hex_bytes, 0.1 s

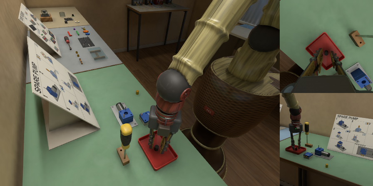R 95 497 284, 0 100 0, -99 0 15, 28. Camera 533, 4 66 75, 100 -6 0

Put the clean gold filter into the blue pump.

7F68057A8800800800C19
